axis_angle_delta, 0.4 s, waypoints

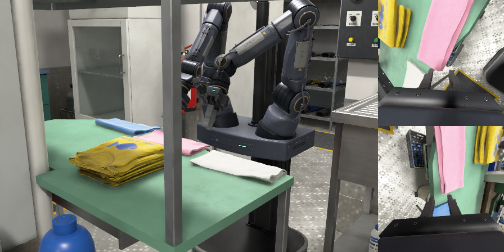R 435 -115 920, 64 5 -76, 76 7 65, 32. L 441 90 928, 52 8 -85, -78 -35 -51, 38. Base. Camera 1456 910 1267, -72 -65 -26, -67 75 0

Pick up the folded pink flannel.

left position: 1.9 -1.5 0.9; rotation: -0.50 0.39 0.78 15.3; gripper: 4.3
base: 0.0 0.0 0.0
